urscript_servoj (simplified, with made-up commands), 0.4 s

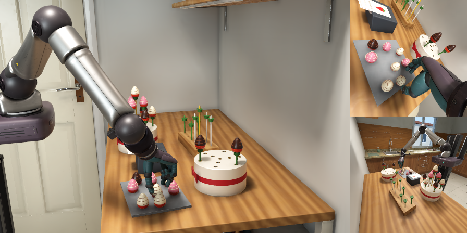R joints 60 58 11 81 38 49 -118, 463 -340 74, 0 0 -100, 79 61 0, 45, tips 15 17 124, 24 77 125, 7 77 125, -10 40 66, -21 40 59. Torso joints 779. Base. Camera 289 -1302 550, 22 94 -26, 97 -24 -3
servoj([1.0450, 1.0145, 0.1938, 1.4071, 0.6565, 0.8617, -2.0637])
rq_move(134)
set_thumb([0.015, 0.017, 0.124])
set_index([0.024, 0.077, 0.125])
set_middle([0.007, 0.077, 0.125])
set_ring([-0.010, 0.040, 0.066])
set_little([-0.021, 0.040, 0.059])
set_torso([0.779])
set_base([0.000, 0.000, 0.0000])

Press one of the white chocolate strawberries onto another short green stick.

servoj([1.0418, 1.0860, 0.1905, 1.3806, 0.6722, 0.8296, -2.1040])
set_index([0.024, 0.078, 0.125])
set_middle([0.006, 0.078, 0.125])
